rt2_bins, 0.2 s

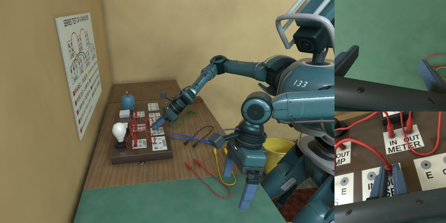R 611 -274 55, 77 -1 -64, 0 -100 1, 11. L 444 358 174, 18 0 -98, 0 -100 0, 110. Base. Camera 641 859 595, -8 -92 -38, -99 10 -5

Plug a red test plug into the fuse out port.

0 128 128 129 128 128 128 255 128 128 128 128 128 128 0 128 128 128
